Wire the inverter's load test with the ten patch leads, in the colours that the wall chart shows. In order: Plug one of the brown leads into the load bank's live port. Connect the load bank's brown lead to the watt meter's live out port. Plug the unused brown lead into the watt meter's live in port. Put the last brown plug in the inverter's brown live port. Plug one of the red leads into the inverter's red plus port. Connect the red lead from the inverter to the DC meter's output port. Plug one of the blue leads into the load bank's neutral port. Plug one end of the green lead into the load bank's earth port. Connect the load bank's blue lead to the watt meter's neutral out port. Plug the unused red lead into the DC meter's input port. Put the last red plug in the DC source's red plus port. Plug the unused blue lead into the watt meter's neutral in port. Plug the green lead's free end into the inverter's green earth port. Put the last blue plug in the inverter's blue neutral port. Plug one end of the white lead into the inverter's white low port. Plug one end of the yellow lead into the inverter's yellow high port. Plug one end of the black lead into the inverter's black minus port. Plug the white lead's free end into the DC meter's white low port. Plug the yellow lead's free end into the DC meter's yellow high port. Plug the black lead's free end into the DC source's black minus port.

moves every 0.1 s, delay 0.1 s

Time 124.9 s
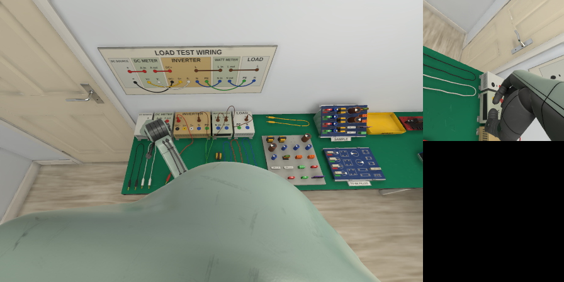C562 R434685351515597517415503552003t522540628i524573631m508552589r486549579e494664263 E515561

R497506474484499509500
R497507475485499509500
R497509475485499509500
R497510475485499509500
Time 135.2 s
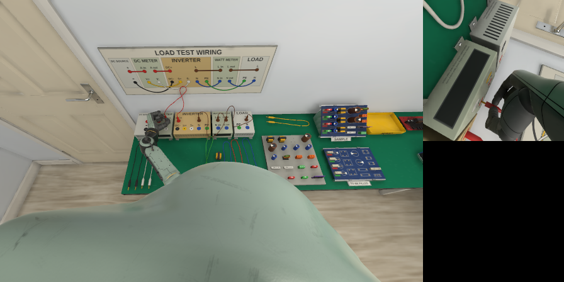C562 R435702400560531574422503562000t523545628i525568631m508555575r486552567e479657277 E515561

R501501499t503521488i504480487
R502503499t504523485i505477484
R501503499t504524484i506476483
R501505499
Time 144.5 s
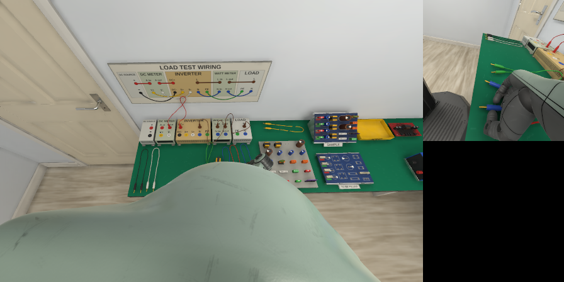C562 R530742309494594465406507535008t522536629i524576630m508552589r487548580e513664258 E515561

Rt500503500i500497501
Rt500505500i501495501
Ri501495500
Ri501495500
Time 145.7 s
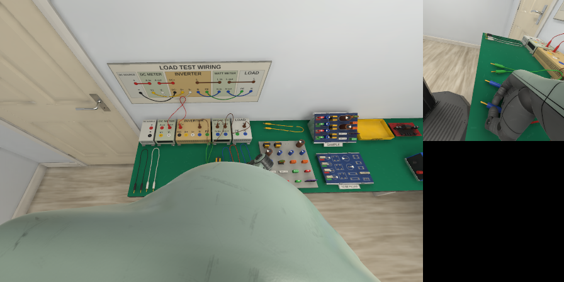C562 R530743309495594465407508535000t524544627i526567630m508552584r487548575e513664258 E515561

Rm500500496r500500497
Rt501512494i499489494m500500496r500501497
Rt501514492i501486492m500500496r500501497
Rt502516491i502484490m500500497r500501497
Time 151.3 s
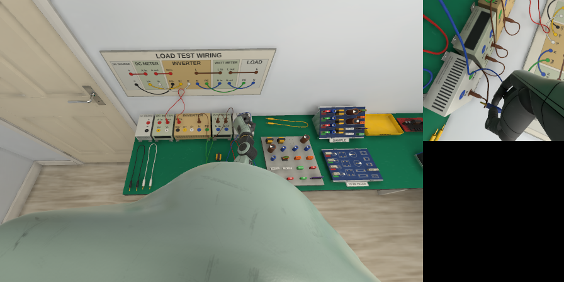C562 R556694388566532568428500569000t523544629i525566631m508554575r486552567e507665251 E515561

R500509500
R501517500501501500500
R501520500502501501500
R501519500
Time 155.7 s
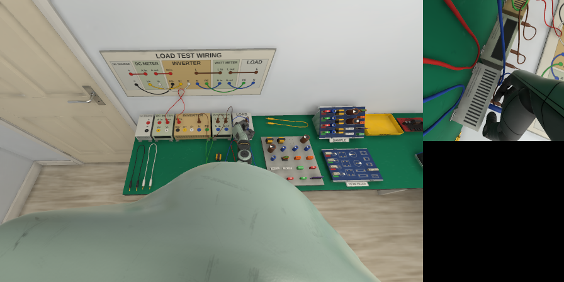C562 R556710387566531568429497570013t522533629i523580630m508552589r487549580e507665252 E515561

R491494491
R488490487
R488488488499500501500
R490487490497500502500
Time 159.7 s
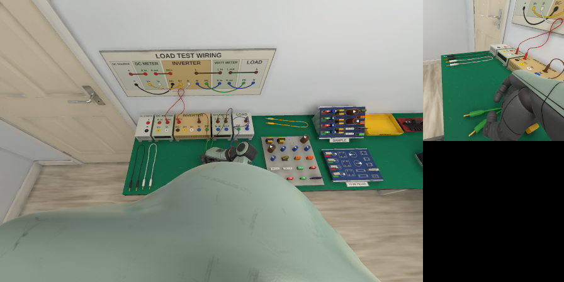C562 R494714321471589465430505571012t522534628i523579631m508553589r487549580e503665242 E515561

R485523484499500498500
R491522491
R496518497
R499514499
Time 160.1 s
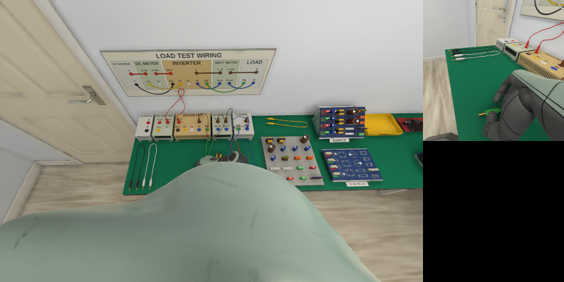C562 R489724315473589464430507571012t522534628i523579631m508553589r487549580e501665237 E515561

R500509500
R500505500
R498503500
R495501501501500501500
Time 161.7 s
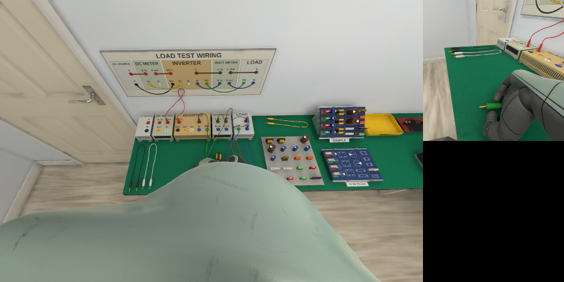C562 R487728316470589466429503571012t522534628i524579631m508553589r486549580e501665237 E515561

hold
Ri501495500
Ri501495500
Ri501495500
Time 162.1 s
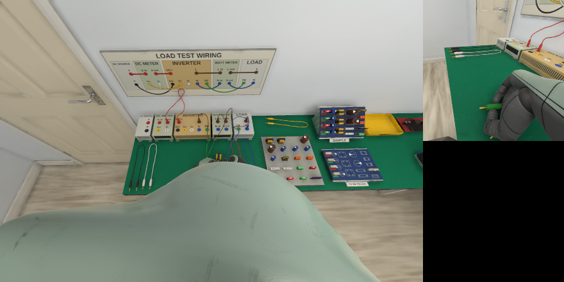C562 R487728316470589466429503571004t522539629i524572630m508553589r486549580e501665237 E515561

Rt500502500i499500500
Rt500503498i500495498r500500499
Rt501513494i502487493m500500497r500500497
Rt502520489i504479488m500500496r500500496
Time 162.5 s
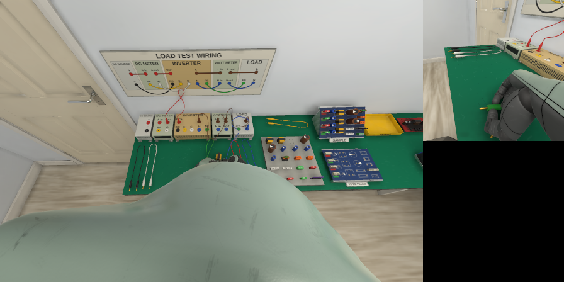C562 R487728316470589466429503571001t522540628i524570630m508553589r486549579e501665237 E515561

Rt503521488i504480488m500500496
Rt504521489m500500496r500500497
Rm500500496r500500497
Ri504481489m500500496r500500497
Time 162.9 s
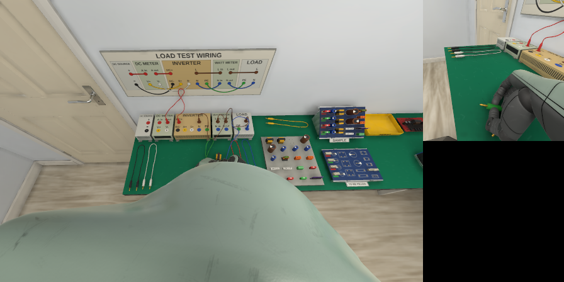C562 R487728315470589466430504571000t522543627i526566628m508553583r486549575e501665237 E515561

Rt503518491i503484491m500500496r500501497
Rt502514493i502487494m500500496r500501497
Rt502511495i502490496m500500497r500501497
Rt502512495i501489495m500500497r500501497
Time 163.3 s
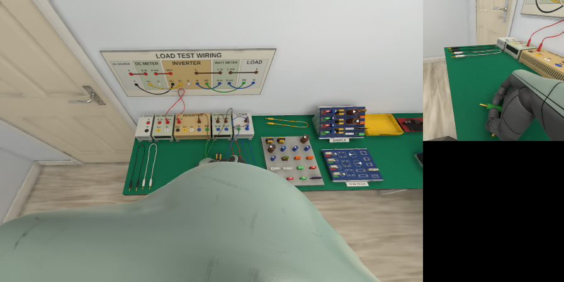C562 R488728316470589466430504571000t521543628i528566630m508553578r486550571e501665237 E515561

Rm500501498r500501497
Rt503514493i501487493r500501498
Rt503517491i501485491m500501499r500501499
Rt504519490i503483490
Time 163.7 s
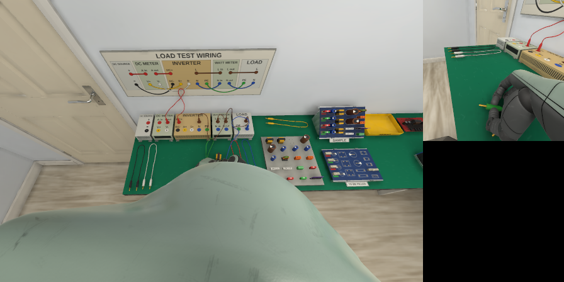C562 R488728316470589466430504571000t521543628i525566630m508554576r486551567e501665237 E515561

Rt504521488i504481488
Rt504522487i504480487
R500499500t504523487
R500493500502500498500
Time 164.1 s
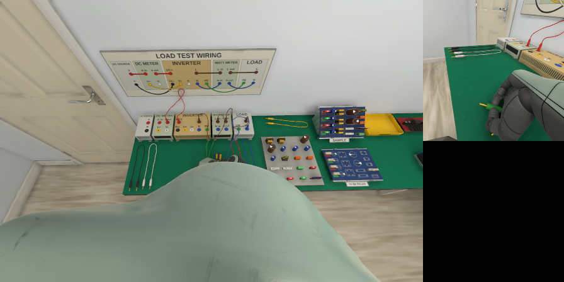C562 R488728316470589466430504571000t521543628i525565630m508554575r486552567e501665237 E515561

R500486502505499496500t504521488i504482488
R500478507507499494500t503517491i503485491m500501499r500501499
R500472513509499493500t503512494i502489494m500501498r500501498
R501468519512498491500t503510495i502490495m500500499r500501499
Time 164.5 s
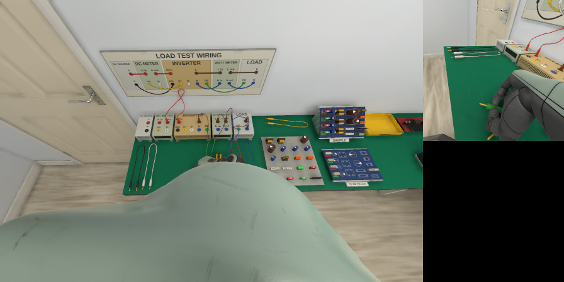C562 R488719319479595475429502570000t521543628i525566630m508555574r486552566e500665233 E515561

R501465524513498490500m500500501
R501464526514499489500r500500501
R502465527514498489500
R504467529514498489500t501512495i502489494m500499501r500499501
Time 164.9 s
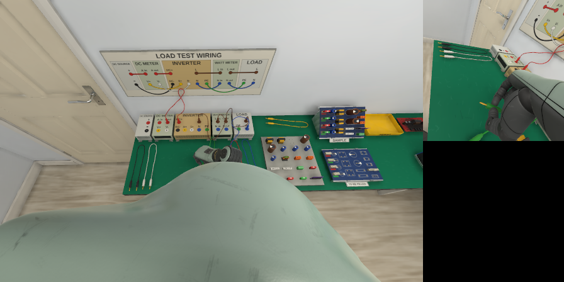C562 R489705330494600493428500569000t522543628i525566631m508555575r486553566e502665234 E515561

R505470531514498490500t501510495i502490494
R505472533514498490500
R507474534514498489500t502512494i502489493
R509477536514499489500t501510495i501490494
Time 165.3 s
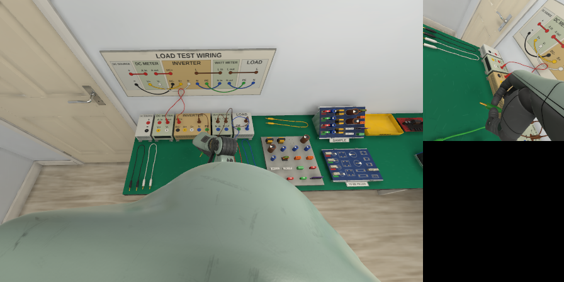C562 R493690347513598517425498566000t522543628i526566631m508554576r486552567e504665241 E515561

R511480536514499489500t502511494i502489493
R516483535514498489500t502514493i503487492
R521486533514498489500t503516492i503485491
R527492529515498489500t503518490i503483489
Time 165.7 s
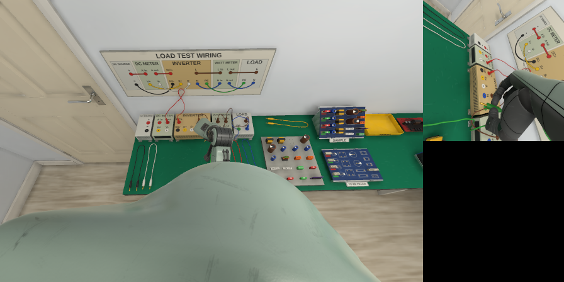C562 R499683362526590535423497564000t522543628i525566630m508554576r486552567e505665248 E515561

R533497525515498489500t503520489i504481487
R537501520514499489500t504522487i505479485
R539505517514499488500
R540508515515498488500
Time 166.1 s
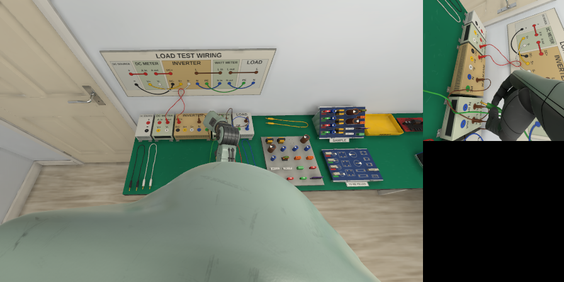C562 R515681374539575554421497561000t522543628i525566630m508554576r486552567e505665247 E515561

R540510514515498489500
R540512515515499489500
R537514516514499489500
R531517516513499489500
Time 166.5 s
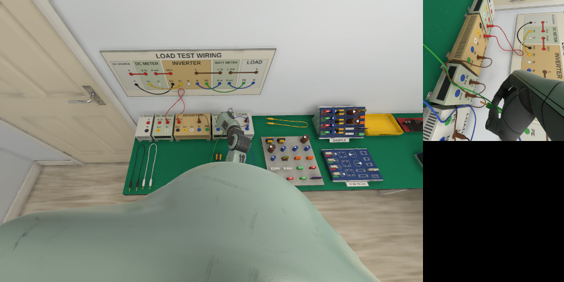C562 R535685383549551571418498558000t522543628i525566630m508554576r486552567e505665247 E515561

R526519515511499490500
R518520510509499493500
R510520504508499494500
R504514501
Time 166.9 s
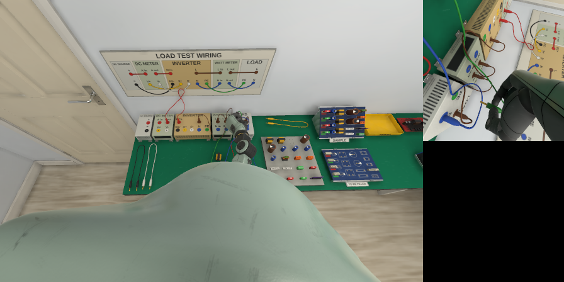C562 R543692388553533578417499556000t522543628i525566630m508554576r486552567e505665248 E515561

R501505499t502518490i504482488m500501499
Rt501515492i503485490
Rt501511495i502489493r500501499
Rt501509496i502490494
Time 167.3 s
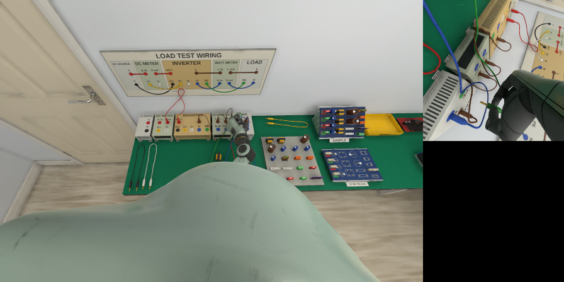C562 R543693388553532579417499556000t522543628i525566631m508555575r486552567e505665248 E515561

hold
Rr500499501
hold
hold
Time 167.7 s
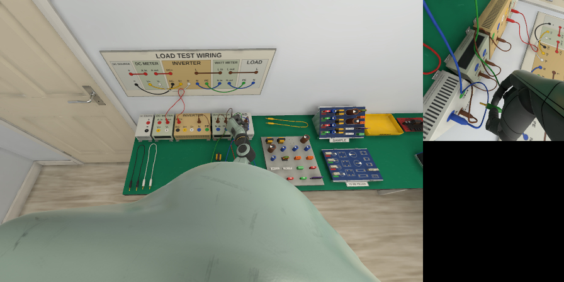C562 R543693388553532578417499556000t522543629i526566631m508555575r486552567e505665248 E515561

hold
hold
R500504500
R500507500
R500507500
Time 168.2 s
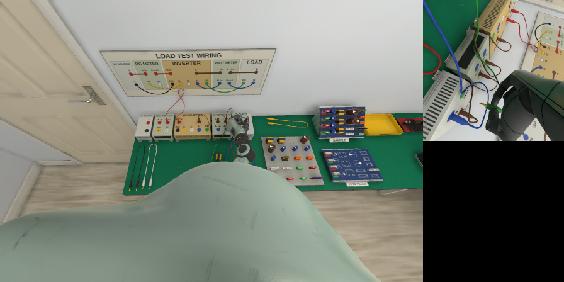C562 R543695388553532578417500556000t522543629i526566631m508555575r486552567e505665249 E515561

R500506500
R500504500
hold
hold
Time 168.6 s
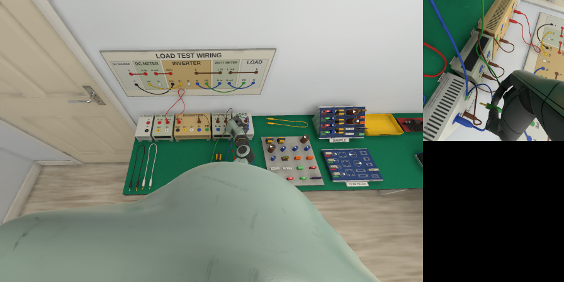C562 R543697388553532578417499556000t522543629i526566631m508555575r486552567e505665249 E515561

hold
hold
hold
hold
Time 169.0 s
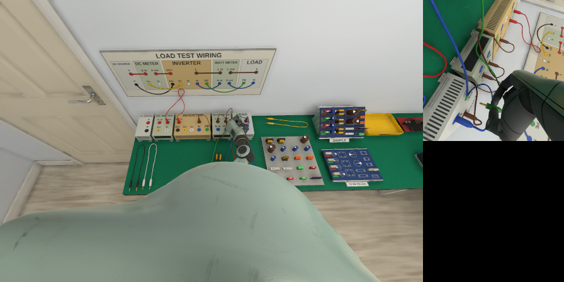C562 R543697388553532578417499556000t522543629i526566631m508555575r486552567e505665249 E515561

hold
hold
hold
hold
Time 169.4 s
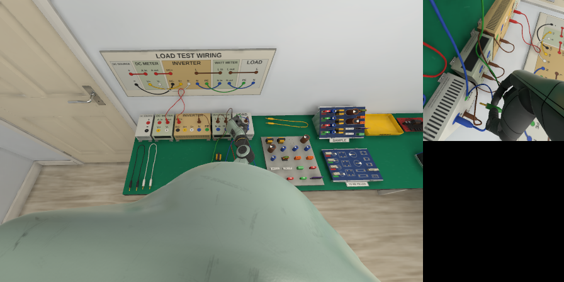C562 R543697388553532578417499556000t522543629i526566631m508555575r486552567e505665249 E515561

hold
hold
Rt502511495i501489494m500499501
hold
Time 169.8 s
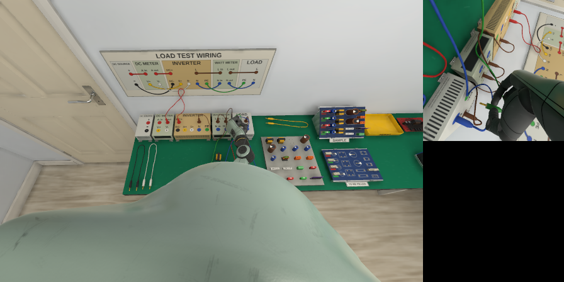C562 R543697388553532578417499556000t522543629i526566631m508555575r486552567e505665249 E515561

hold
hold
R502508498
R504515497
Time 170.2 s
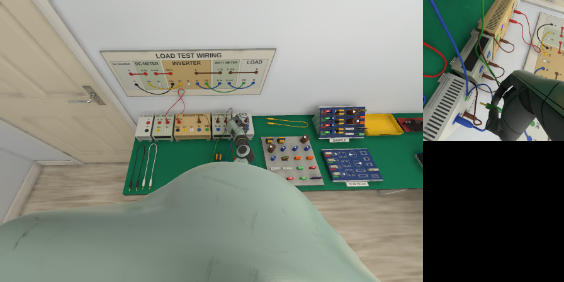C562 R544699387553533578417499556000t522543629i526566631m508554576r486552567e506665249 E515561

R503517498
R501515500
R500510501
R499505502
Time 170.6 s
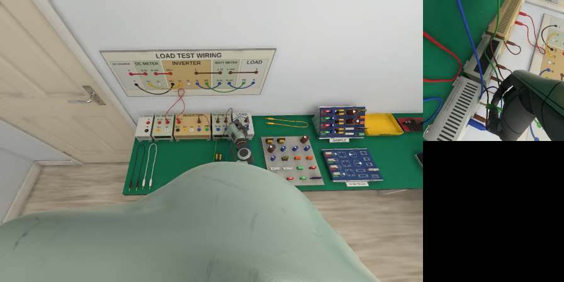C562 R545705387553532578417499556000t522543629i526566631m508554576r486552567e506665250 E515561

R497502505
R496500508
R496499507
R498500505
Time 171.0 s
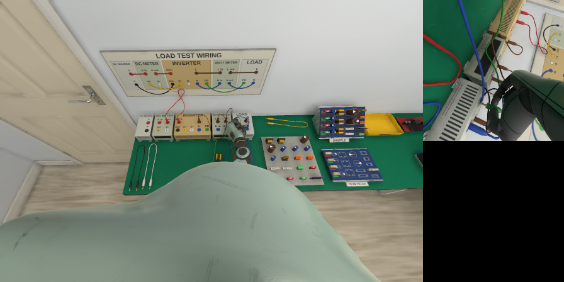C562 R543705390553532578417499556000t522543629i526566631m508554576r486552567e507665251 E515561

R499500503
hold
hold
R500501500
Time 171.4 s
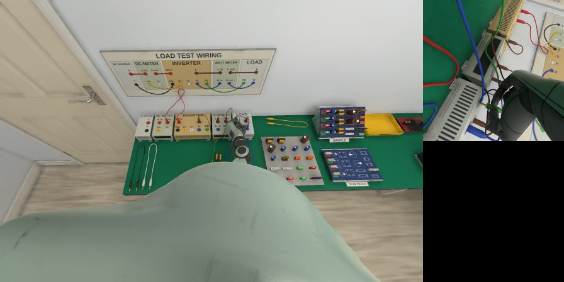C562 R543705391553532578417499556000t522543629i526566631m508554576r486552567e507665252 E515561

R500503500
R500503500
R500503500
R500503500
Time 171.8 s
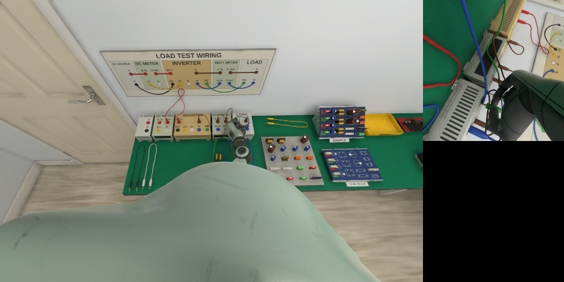C562 R543706390553532578417499556000t521543629i526566631m508554576r486552567e507665252 E515561

R500502500
Rt503514493i502487492
Rt503516492i502485491
Rt504518490i504483489
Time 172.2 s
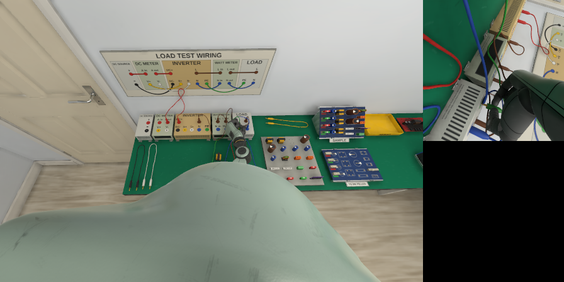C562 R543706390553532578417499556000t521543629i525566631m508554576r486552567e507665252 E515561

Rt504520489i504481488
Rt505522487i505479486
Rt505523486i505478485
R500502499
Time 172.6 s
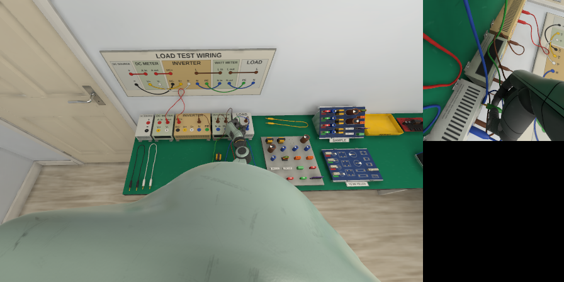C562 R543706390553532578417500556000t521543628i525566631m508554576r486552567e507665252 E515561

R500502498
R500503497
R501503496
R501503496
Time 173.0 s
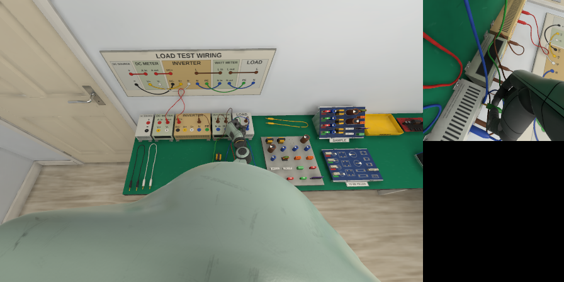C562 R543706389553532579417499556000t521544628i525566631m508554576r486552567e507665252 E515561

R500503496
R500503497
R500502498500500500500
hold
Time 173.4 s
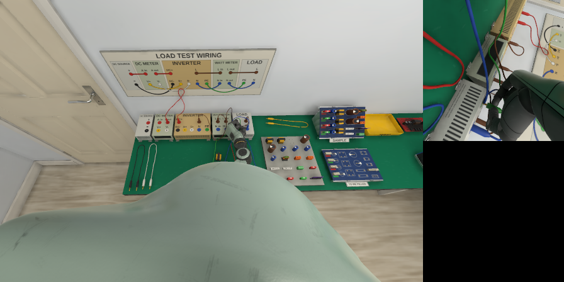C562 R543707389553532579417499556000t522544629i525566631m508554576r486552567e507665251 E515561

hold
Rt504525485i505476483
Rt505526484i506475482
R500503498t505527483i506475481
R501504498i506474481
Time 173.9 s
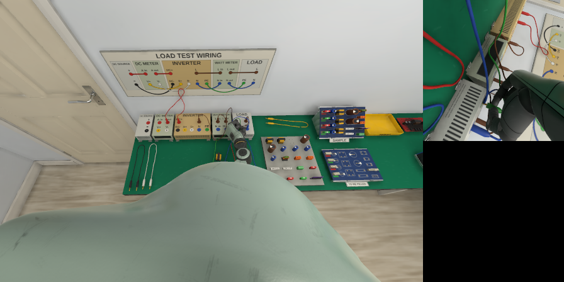C562 R543707389553532579417499556000t522544629i525566631m508554576r486552567e507665251 E515561

R501507498
R501509498
R501509497
R501512497
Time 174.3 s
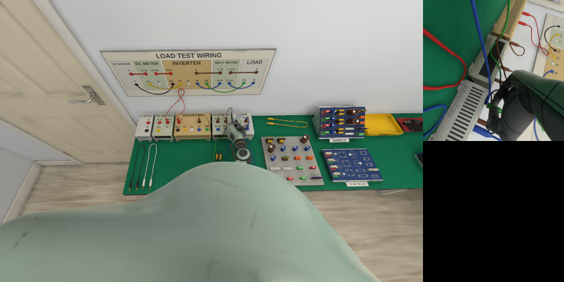C562 R544708389553531579417499556000t521545629i525566632m508554576r486552567e507665252 E515561

R502513498
R502512498
R502510498
hold
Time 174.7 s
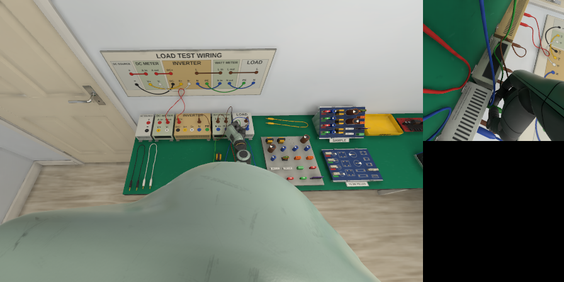C562 R544710389553531579417499556000t521545629i524566632m508554576r486552567e507665252 E515561

hold
R501505499500500500500
R500500500t505522486i505478484m500500502r500500501
Rt503508495i502492493m500499507r500498506
